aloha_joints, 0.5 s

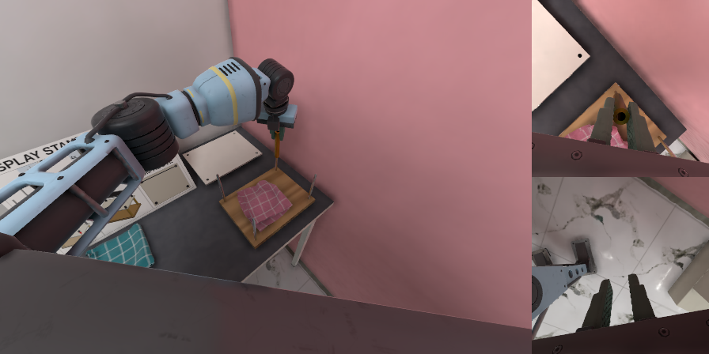R joints 31 47 -105 87 3 -38 99, 64 -316 502, 0 -1 -100, -1 -100 1, 22. L joints 103 5 -85 51 76 -79 38, 659 43 992, 25 -6 -97, -15 -99 2, 17. Torso joints 473. Base. Head 8 50. Camera 145 11 1389, 64 9 -77, 14 -99 0
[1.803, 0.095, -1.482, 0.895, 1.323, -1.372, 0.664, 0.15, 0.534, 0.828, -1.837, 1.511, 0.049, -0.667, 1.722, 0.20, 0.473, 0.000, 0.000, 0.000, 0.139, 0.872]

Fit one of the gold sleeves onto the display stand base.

[1.794, 0.091, -1.488, 0.893, 1.312, -1.368, 0.675, 0.00, 0.534, 0.829, -1.837, 1.511, 0.049, -0.667, 1.723, 0.20, 0.473, 0.000, 0.000, 0.000, 0.139, 0.870]
